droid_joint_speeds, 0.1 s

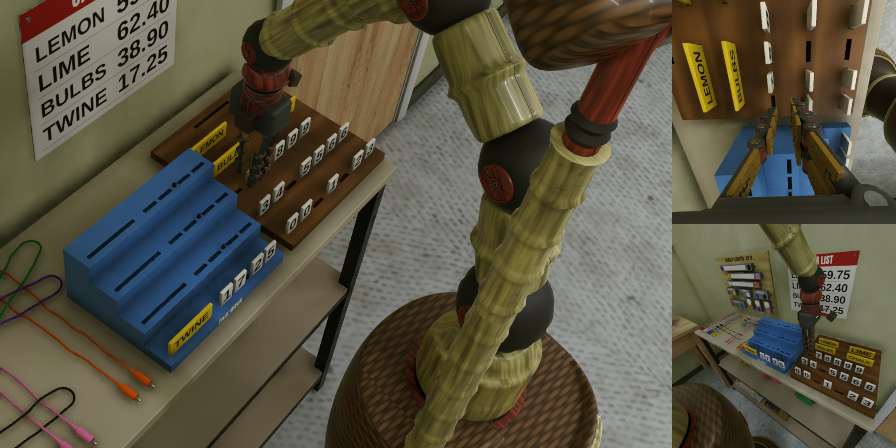R joints 3 14 32 96 1 38 -107, 565 -26 95, 0 1 -100, -97 -22 0, 18. Torso joints 261. Camera -227 766 1302, 39 -52 -76, -66 -73 17

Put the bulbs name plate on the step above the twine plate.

[0.09, 0.42, -0.13, -0.49, 0.00, 0.20, -0.08, 0.86, 0.000]
